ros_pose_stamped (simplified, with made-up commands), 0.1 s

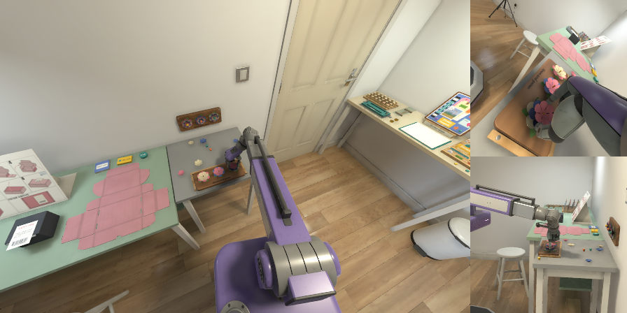R 590 89 49, 0 0 -100, -24 97 0, 23, tips 15 15 122, 15 71 123, 6 35 84, -9 31 77, -18 31 69. Base. Camera 32 160 816, 63 -10 -77, -15 -99 0
pose: {position: {x: 0.5905, y: 0.0893, z: 0.0494}, orientation: {x: 0.119, y: -0.993, z: 0.000, w: 0.000}}
gripper: {position: 0.0235}
thumb: {thumb_x: 0.0146, thumb_y: 0.0146, thumb_z: 0.1221}
index: {index_x: 0.0152, index_y: 0.0712, index_z: 0.1232}
middle: {middle_x: 0.0062, middle_y: 0.0350, middle_z: 0.0843}
ring: {ring_x: -0.0086, ring_y: 0.0312, ring_z: 0.0767}
little: {little_x: -0.0179, little_y: 0.0315, little_z: 0.0687}
base: {forward: 0.0000, left: 0.0000, turn_left: 0.000}

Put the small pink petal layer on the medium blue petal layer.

pose: {position: {x: 0.5912, y: 0.0899, z: 0.0556}, orientation: {x: 0.119, y: -0.993, z: 0.000, w: 0.000}}
gripper: {position: 0.0354}
thumb: {thumb_x: 0.0146, thumb_y: 0.0076, thumb_z: 0.1221}
index: {index_x: 0.0152, index_y: 0.0832, index_z: 0.1232}
middle: {middle_x: 0.0062, middle_y: 0.0360, middle_z: 0.0853}
ring: {ring_x: -0.0087, ring_y: 0.0312, ring_z: 0.0777}
little: {little_x: -0.0172, little_y: 0.0317, little_z: 0.0691}
base: {forward: -0.0002, left: -0.0002, turn_left: 0.000}
